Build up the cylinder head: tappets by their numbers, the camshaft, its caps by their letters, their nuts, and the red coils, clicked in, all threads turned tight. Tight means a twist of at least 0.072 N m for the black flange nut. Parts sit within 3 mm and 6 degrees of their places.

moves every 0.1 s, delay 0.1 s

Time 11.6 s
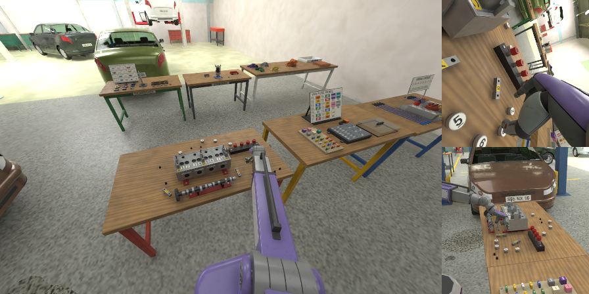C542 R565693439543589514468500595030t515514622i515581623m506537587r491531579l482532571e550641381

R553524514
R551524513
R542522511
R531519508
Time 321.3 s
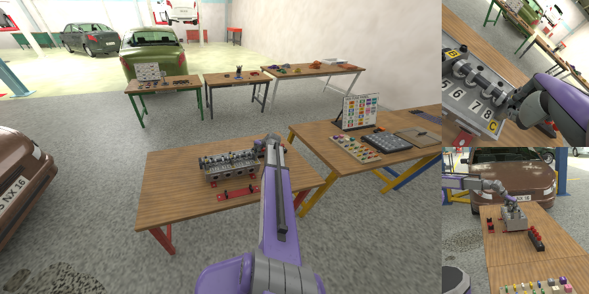C542 R560675434500600501476499597005t515536622i523555621m507558623r492528565l483531556e564624384

Rt499508497
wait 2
R501499500500498500500t500504499m500497499r500500499
Rt500500501i500499500m500499500r500500501
Rt500499500i500501500m500501500r499500500
R502499500500502500500r500500499
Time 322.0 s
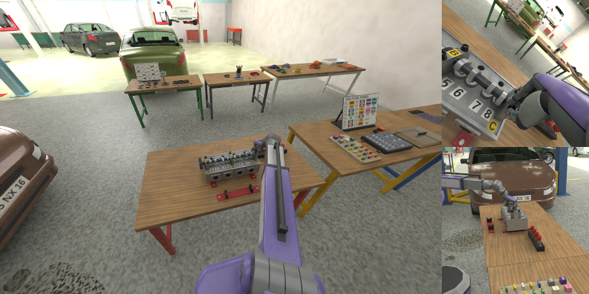C542 R560675435500600501474500597007t516534623i523555621m507558623r492528565l483531556e564624384

R511500501t499499499i500502500m500501499r500500499
R519500503m500502500
R515500508t499496499i499504501m500505500r500501500l500500501
R502500510t500494500i500508501m500507500r500500503l499500505
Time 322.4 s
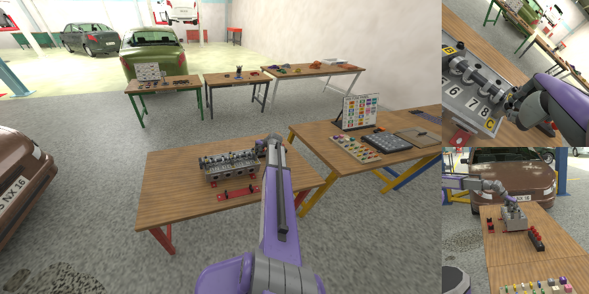C542 R564675436500600500476500597011t515533622i524559622m507560623r492528565l483531556e568624385

R481500504t500496500i500508501r499502506l500499507
R467499493r499501508l499501507
R475499480i500501500l500501504
R494499474t505505500r500502506l500501503
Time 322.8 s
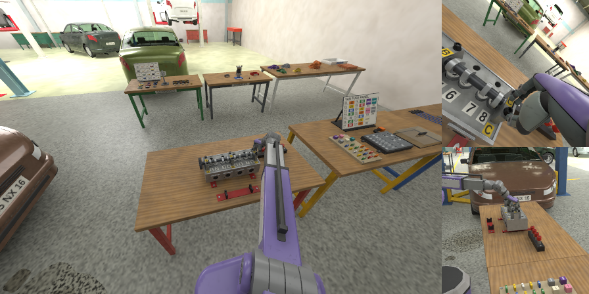C542 R558676437500600500476500597026t511525622i524566623m507566623r491530571l482530562e563624386

R521500483t501502500l500501506
R535499499r500501503l500501506
R528500518m499494499l500501505
R507499528m499493498r500500501
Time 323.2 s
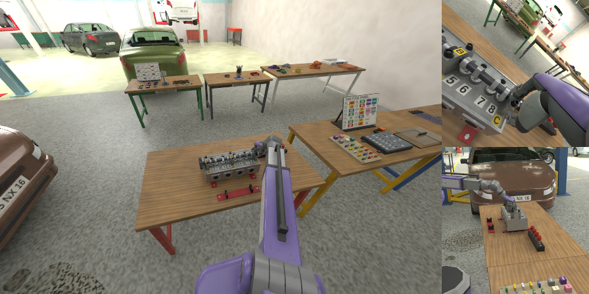C542 R564675432500600501475499597026t515529622i525572624m507569623r491531578l482532569e569624382

R480499518i499495499m499498500
R466499499i500499500
R476499478500500500500m500501500
R495499469t508505500
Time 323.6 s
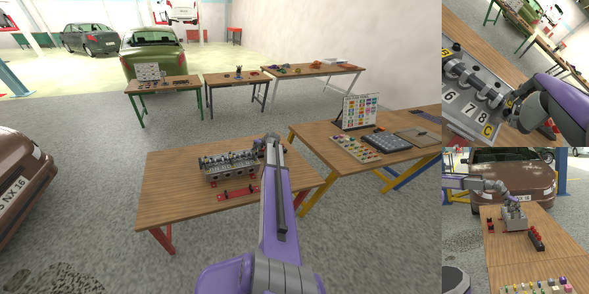C542 R557676436500600500475500597027t510524623i524566623m506566623r491531579l482532570e560624384

R521500480
R535500499t501501500
R528500520m499492499
R508500529m499492498
